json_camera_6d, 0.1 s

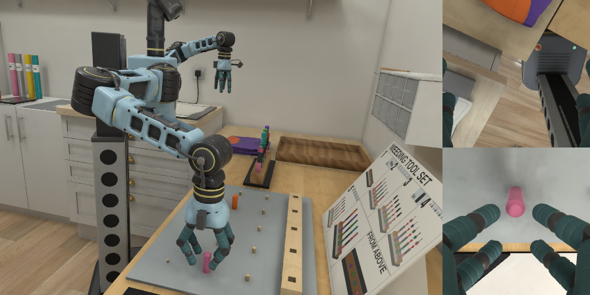R -33 223 644, -6 95 30, 97 13 -21, 26, tips 19 -21 131, 19 21 131, -19 21 131, -19 -21 131. L 5 -280 1477, -7 95 29, 21 30 -93, 112, tips 19 66 131, 19 -66 131, -19 -66 131, -19 66 131. Base. Camera 466, 6 -95 -29
{"right": {"position": [-0.033, 0.223, 0.644], "rotation": [0.236, -0.275, 0.932, 0.970, 0.130, -0.207], "gripper": 0.026, "thumb": [0.019, -0.021, 0.131], "index": [0.019, 0.021, 0.131], "middle": [-0.019, 0.021, 0.131], "ring": [-0.019, -0.021, 0.131]}, "left": {"position": [0.005, -0.280, 1.477], "rotation": [0.976, 0.001, 0.217, 0.206, 0.301, -0.931], "gripper": 0.112, "thumb": [0.019, 0.066, 0.131], "index": [0.019, -0.066, 0.131], "middle": [-0.019, -0.066, 0.131], "ring": [-0.019, 0.066, 0.131]}, "base": [0.000, 0.000, 0.000]}

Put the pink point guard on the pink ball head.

{"right": {"position": [-0.034, 0.234, 0.648], "rotation": [0.234, -0.273, 0.933, 0.970, 0.129, -0.206], "gripper": 0.017, "thumb": [0.019, -0.016, 0.131], "index": [0.019, 0.017, 0.131], "middle": [-0.019, 0.017, 0.131], "ring": [-0.019, -0.017, 0.131]}, "left": {"position": [0.005, -0.280, 1.477], "rotation": [0.976, 0.002, 0.217, 0.207, 0.301, -0.931], "gripper": 0.112, "thumb": [0.019, 0.066, 0.131], "index": [0.019, -0.066, 0.131], "middle": [-0.019, -0.066, 0.131], "ring": [-0.019, 0.066, 0.131]}, "base": [0.000, 0.000, 0.000]}
